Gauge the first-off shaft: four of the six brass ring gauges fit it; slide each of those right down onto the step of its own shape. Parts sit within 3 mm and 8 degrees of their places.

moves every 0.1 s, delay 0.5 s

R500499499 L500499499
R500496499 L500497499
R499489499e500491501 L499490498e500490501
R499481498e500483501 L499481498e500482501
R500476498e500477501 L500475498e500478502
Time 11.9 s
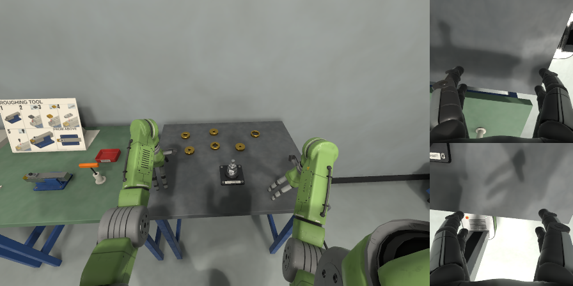C543 R577655348493600505598506517126t518426647i518574647m482574647r482426647e557622278 L442655371504600502518501402126t518574647i518426647m482426647r482574647e446609294

R500475498e500476501 L500474498e500477502
R499476499e500478501 L499476499e500476502
R499482499e500482501 L499482499e500479501
R500491499e500491501 L499491499e500488500
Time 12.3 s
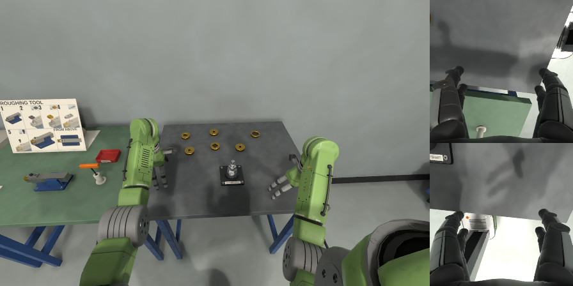C543 R577654348493600505598506517126t518426647i518574647m482574647r482426647e557621278 L442654371504600502518501402126t518574647i518426647m482426647r482574647e446609294

hold
hold
R499498499
hold
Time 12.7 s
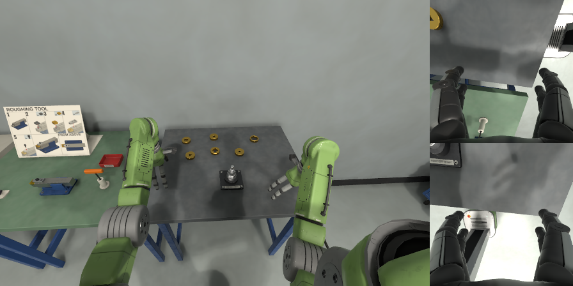C543 R577654348493600505598506517126t518426647i518574647m482574647r482426647e557621278 L442654371504600502518501402126t518574647i518426647m482426647r482574647e446609295

hold
B503499499
B508498496
R500500500 B515497493
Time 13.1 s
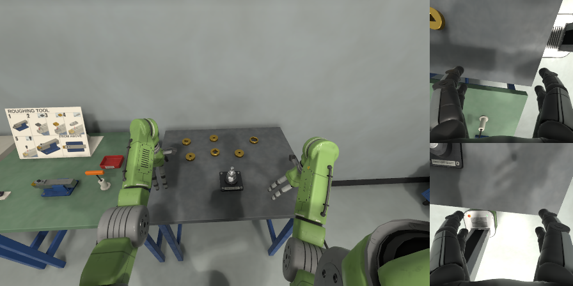C543 R577654348493600505598506517126t518426647i518574647m482574647r482426647e557621278 L442654371504600501518501402126t518574647i518426647m482426647r482574647e446609294

B522495490
B528493488
B534492485
B539490483
B543489480
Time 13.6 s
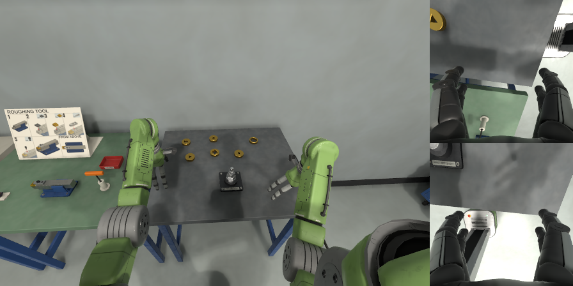C543 R577654349493600505598506517126t518426647i518574647m482574647r482426647e557621280 L442654371504600502518501402126t518574647i518426647m482426647r482574647e446609297

B546488479
B549488478
B551487477
B552487476
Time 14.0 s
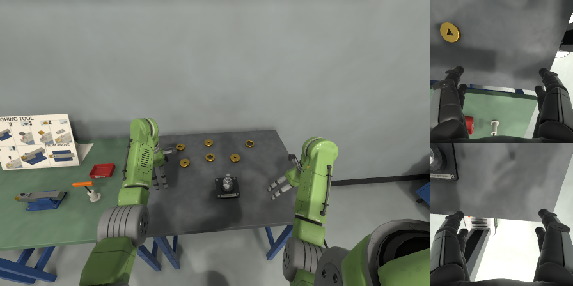C543 R577654348493600505598506517126t518426647i518574647m482574647r482426647e557621281 L442654371504600502518501402126t518574647i518426647m482426647r482574647e446609298

B552487476
B552487476
B550487478
B548488479
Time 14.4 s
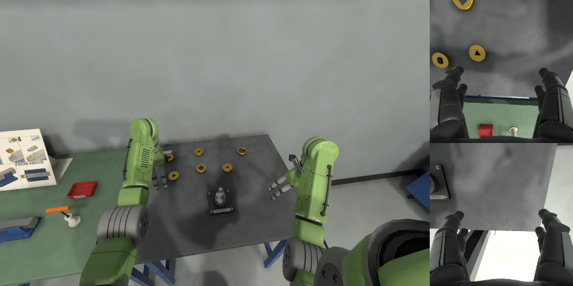C543 R577654348493600505598506517126t518426647i518574647m482574647r482426647e557621281 L442654371504600502518501402126t518574647i518426647m482426647r482574647e446609299

B544489480
B540490482
B535492484
B530493486
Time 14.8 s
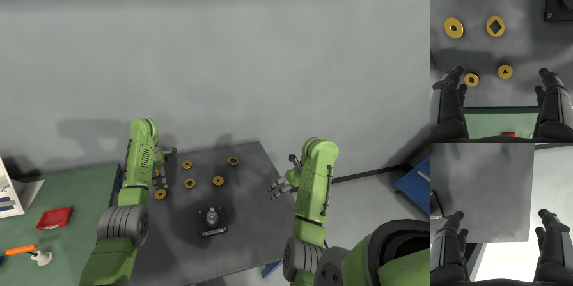C543 R577654348493600504598506517126t518426647i518574647m482574647r482426647e557621277 L442654371504600501518501402126t518574647i518426647m482426647r482574647e446609294

B523494489
B517496493
B510498495
hold
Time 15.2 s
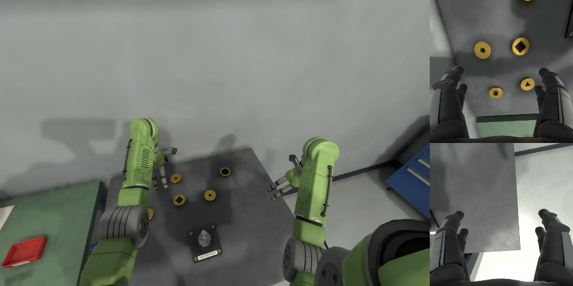C543 R577655347493600504598506517126t518426647i518574647m482574647r482426647e557621278 L442654370504600501518501402126t518574647i518426647m482426647r482574647e446609295

hold
hold
hold
hold
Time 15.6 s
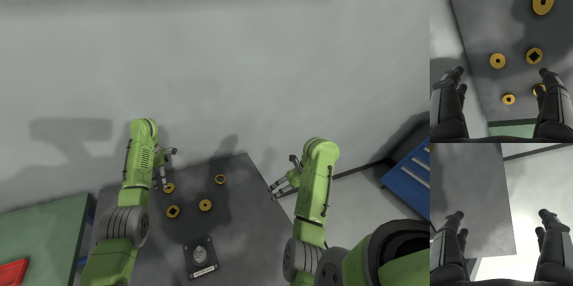C543 R577655347493600504598506517126t518426647i518574647m482574647r482426647e557621276 L442654370504600501518501402126t518574647i518426647m482426647r482574647e446609293

hold
hold
hold
hold
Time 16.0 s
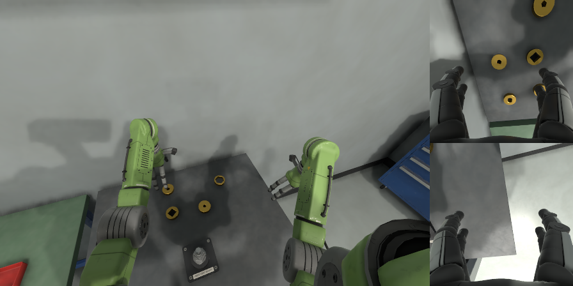C543 R577654348493600505598506517126t518426647i518574647m482574647r482426647e557621278 L442654371504600502518501402126t518574647i518426647m482426647r482574647e446609295

hold
R489503504502492499500t500503500i500497500m500497500r500503500 L489497495504498502500t500497500i500504500m500504500r500496500
R477508512504484497500t500509500i500491500m500491500r500509500 L477495492507495503500t500491500i500509500m500509500r500491500
R464511519508476496500t500512500i500488500m500488500r500512500 L464493487511492505500t500488500i500512500m500512500r500488500
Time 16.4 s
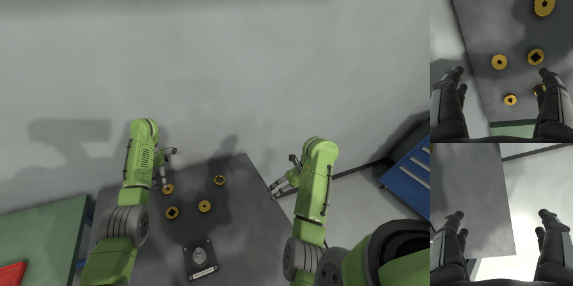C543 R577655348493600504598506517126t518426647i518574647m482574647r482426647e557621277 L442654371504600501518501402126t518574647i518426647m482426647r482574647e446609294

R455514523511469495500t500510500i500489500m500489500r500511500 L454490484515489506500t500490500i500511500m500511500r500489500
R451516524512466494500t500507500i500489500m500489500r500511500 L449489482517488506500t500493500i500511500m500511500r500489500
R450516525514465493500t500505500i500489500m500489500r500511500e486516495 L448489481517489506500t500494500i500511500m500511500r500489500
R450516526515465493500t500505500i500489500m500489500r500511500 L451490482517490505500t500495500i500511500m500511500r500489500
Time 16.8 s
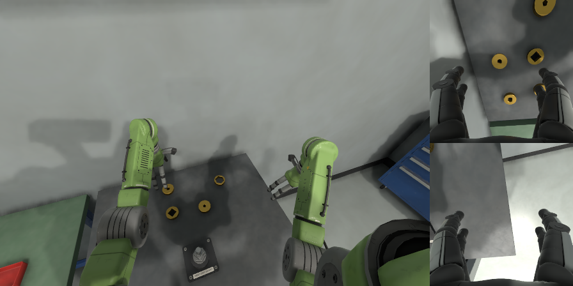C543 R572656350494600506596504529123t518430647i518570647m482570647r482431647e555624278 L437653369501600507521507403123t518570647i518431647m482431647r482569647e444611291

R451517525515465493500t500506500i500489500m500489500r500511500 L456491485516490504500t500494500i500511500m500511500r500489500
R451517527513465493500t500507500i500496500m500496500r500504500 L467493489512492503500t500493500i500504500m500504500r500496500e495509479
R451518527509466492500t500508500i500496500m500496500r500504500e494502502 L480496493507495502500t500492500i500504500m500504500r500496500e498504487
R451517528500466491500t500509500i500497500m500497500r500503500e485493529 L490498496t500491500i500503500m500503500r500497500e499501496
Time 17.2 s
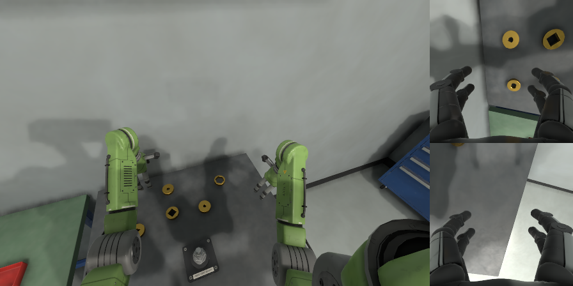C543 R555662360497598518575490565099t518441647i518557647m482557647r482443647e550633278 L419649364491596527534529410100t518559647i518443647m482443647r482557647e440622276

R452517529491466490500t500501500i500493500m500493500r500507500 L497500498501500501500t500499500i500508500m500508500r500492500e500501498
R455517529486466490500t500512499i500475496m500475496r500525496 Lt500488499i500525496m500525496r500475496e500501499
R460518525484469491500t500501500i500499500m500499500r500500499 Lt500499500i500500499m500500499r500500499
R474517515484478493500t500503500i500500499m500500499r500500499 Lt500499499i500493500m500493500r500507500
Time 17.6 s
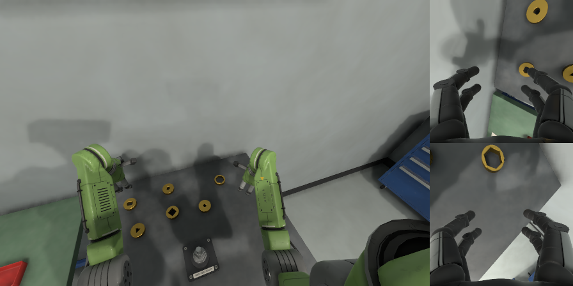C543 R531671374494594535524468591080t518450647i518546647m482546647r482454647e545635279 L401645359482587546543549424080t518549647i518454647m482454647r482546647e438628268

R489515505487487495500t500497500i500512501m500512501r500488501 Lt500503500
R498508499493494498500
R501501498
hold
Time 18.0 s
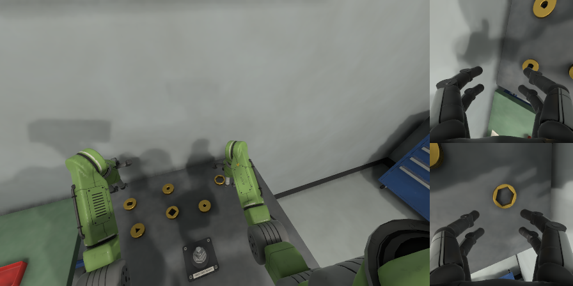C543 R512679385496599513474486595055t518460647i518531646m482531646r482469645e534624302 L400645358481587546542550424055t518540647i518469645m482469645r482531645e438628266

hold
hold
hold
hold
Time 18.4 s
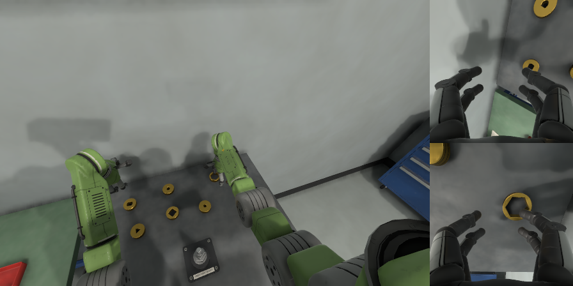C543 R509684386500600500462500592068t518457647i518541647m482541647r482458646e531616312 L400645358481587546542550424070t518543647i518457646m482457646r482543646e438628266

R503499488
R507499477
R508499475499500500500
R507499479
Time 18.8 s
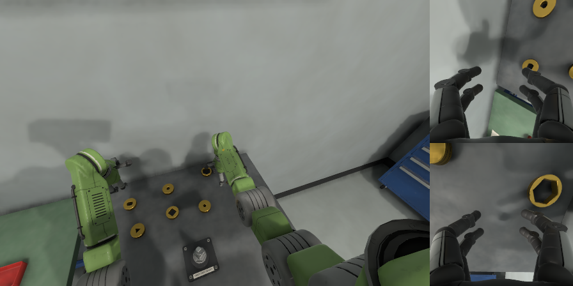C543 R509684387500600500462499592069t518457647i518542647m482542647r482458646e531616312 L400645358481587546542550424070t518543647i518457646m482457646r482543646e438628267

R504500488
hold
hold
hold
